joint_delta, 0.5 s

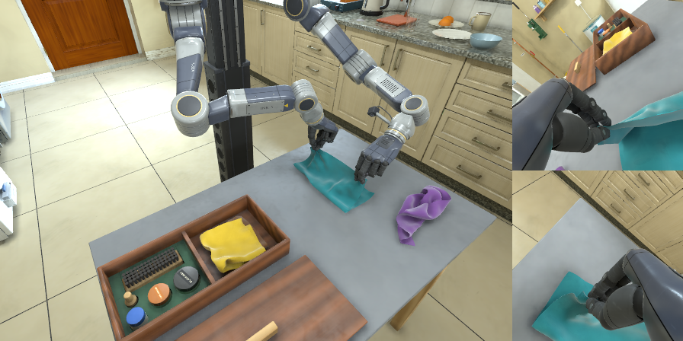R joints 21 58 -90 89 73 -60 -28, 388 61 89, 0 -8 -100, -5 100 -8, 0, tips 16 40 123, 18 51 126, 5 38 120, -10 43 56, -22 42 51. L joints 23 54 -58 46 98 -69 -82, 586 58 91, 4 -31 -95, -12 94 -31, 0, tips 17 -41 125, 25 -51 126, 7 -48 126, -10 -43 56, -22 -42 51. Torso joints 635. Base. Camera 954 -519 654, -65 39 -65, 53 85 -3

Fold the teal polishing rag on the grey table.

R413488502422469521519500t501517493i501485494m500499499r500500500l500500500 L499485537406533469386500t500480492i496510496m498510494r500500500l500500500 B500500500
